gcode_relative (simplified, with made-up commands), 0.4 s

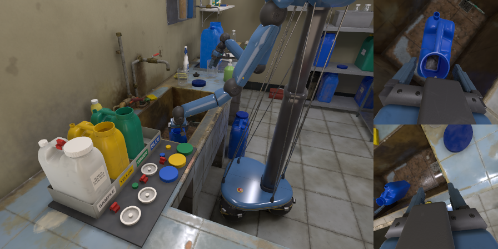R 471 -282 555, 36 1 -93, -27 -96 -11, 60. L 527 290 295, 27 -48 -84, -87 -49 0, 94. Base. Camera 49 1306 1039, 32 -78 -53, -93 -37 -1

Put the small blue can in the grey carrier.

T2 G91 G1 X0.4 Y0.5 Z-19.1 A0.1 B0.4 C-0.1 S54.0
